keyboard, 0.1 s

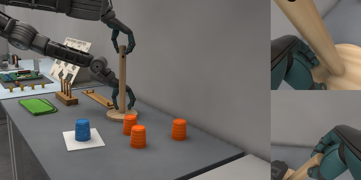R -52 164 1196, -2 100 4, 100 2 6, 21, tips 16 31 124, 22 66 125, 4 68 126, -13 60 122. L -48 430 1237, 3 99 -10, -99 2 -11, 42, tips 16 -19 124, 21 -76 126, 4 -76 125, -13 -76 122. Base. Camera 1262, 1 27 96, 100 -2 0

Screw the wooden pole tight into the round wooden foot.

R> d1 e9 x15 L> z11
